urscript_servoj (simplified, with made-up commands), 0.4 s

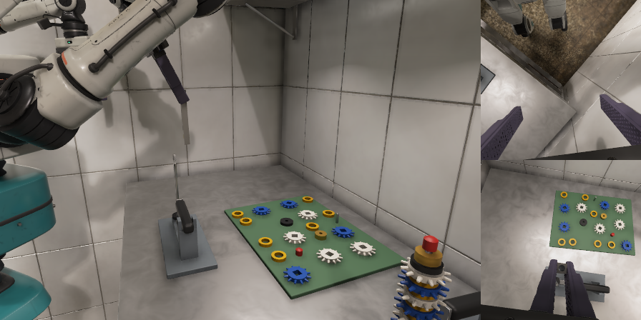R joints 145 45 -108 115 109 -105 -71, 398 -262 1206, 29 -32 -90, -74 -67 0, 13. L joints 126 26 -94 87 122 -103 64, 427 107 1200, 0 0 -100, 0 100 0, 128. Torso joints 389. Base. Camera -247 -697 1272, 88 38 -29, 39 -92 -1
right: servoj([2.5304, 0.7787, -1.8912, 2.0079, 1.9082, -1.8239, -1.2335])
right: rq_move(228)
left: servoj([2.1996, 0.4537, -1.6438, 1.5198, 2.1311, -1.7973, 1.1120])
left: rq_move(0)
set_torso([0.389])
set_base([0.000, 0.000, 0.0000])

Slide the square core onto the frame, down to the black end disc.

right: servoj([2.5329, 0.7503, -1.8627, 2.0938, 1.9685, -1.8037, -1.1082])
right: rq_move(237)
left: servoj([2.1996, 0.4553, -1.6436, 1.5200, 2.1310, -1.7972, 1.1109])
set_base([0.000, 0.000, 0.0002])
